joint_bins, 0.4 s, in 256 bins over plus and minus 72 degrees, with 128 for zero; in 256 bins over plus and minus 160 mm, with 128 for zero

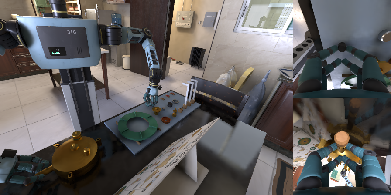R joints 45 42 -65 69 -63 63 -28, 495 -131 818, -5 78 -63, -88 -33 -34, 15, tips 19 -16 130, 19 14 130, -19 5 131, -19 -5 131. L joints 90 122 -133 123 -105 50 22, 198 432 790, 6 -16 -98, 94 35 0, 17, tips 18 17 131, 19 -17 130, -19 -9 128, -19 7 128. Torso joints 724. Base. Camera 892 78 1302, -78 37 -51, 40 92 5

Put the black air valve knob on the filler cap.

128 128 128 128 128 128 128 0 128 128 128 128 128 128 128 128 128 128 128 128 126 132 137 135 130 135 130 6 128 128 128 128 130 128 128 128 128 128 128 128 128 128 128 128
